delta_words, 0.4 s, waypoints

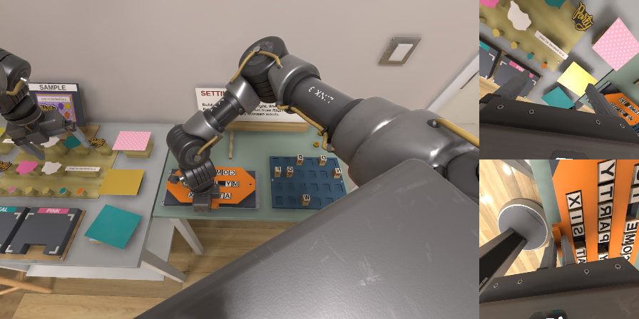R -102 664 280, 0 100 0, 2 0 100, 11. L -517 510 389, 0 100 0, 92 0 39, 110. Base. Head -28 55. Camera 715, 0 82 57, 100 0 0

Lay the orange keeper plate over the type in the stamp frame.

R down 14 tipaway 0 close 11 L right 0 B500500500
